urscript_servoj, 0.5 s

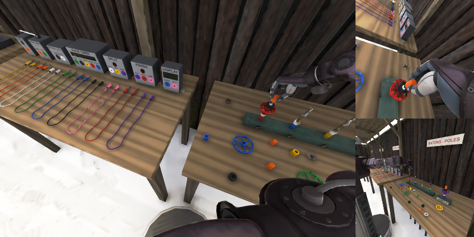R joints 53 104 -63 91 119 -48 -35, 379 -513 177, 1 0 -100, 97 25 1, 9, tips 12 28 105, 21 49 106, 5 50 106, -9 36 47, -18 35 43. Torso joints 692. Base. Camera 121 -28 557, 58 -20 -79, -33 -95 0
servoj([0.9224, 1.8111, -1.0966, 1.5893, 2.0750, -0.8364, -0.6173])
rq_move(227)
set_thumb([0.012, 0.028, 0.105])
set_index([0.021, 0.049, 0.106])
set_middle([0.005, 0.050, 0.106])
set_ring([-0.009, 0.036, 0.047])
set_little([-0.018, 0.035, 0.043])
set_torso([0.692])
set_base([0.000, 0.000, 0.0000])

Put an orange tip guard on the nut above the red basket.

servoj([0.9147, 1.8042, -1.1341, 1.5910, 2.0860, -0.7935, -0.6372])
rq_move(255)
set_thumb([0.014, 0.043, 0.100])
set_index([0.018, 0.040, 0.103])
set_middle([0.005, 0.043, 0.102])
set_base([0.000, 0.000, -0.0002])
